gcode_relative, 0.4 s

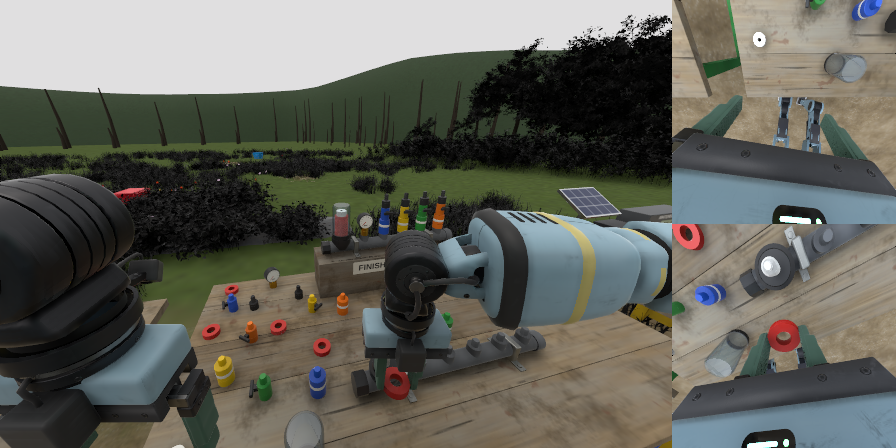R 455 -95 143, 0 0 -100, -1 -100 0, 40. L 336 180 235, 0 0 -100, 0 -100 0, 110. Base. Camera 217 0 501, 93 0 -37, 0 -100 0

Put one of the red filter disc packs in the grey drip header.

T1 G91 G1 X70.2 Y-3.6 Z33.0 A-0.1 B0.2 C-1.2 S30.2
